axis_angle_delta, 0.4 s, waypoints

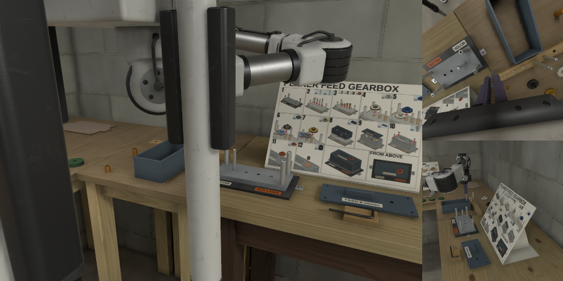R 619 67 179, 0 1 -100, 28 96 1, 9. Base. Camera -257 -343 399, 86 41 -31, 42 -91 -1

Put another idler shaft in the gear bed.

position: -3.7 -11.1 -0.5; rotation: -0.01 0.01 1.00 13.6; gripper: 0.0
base: 0.0 0.0 0.0
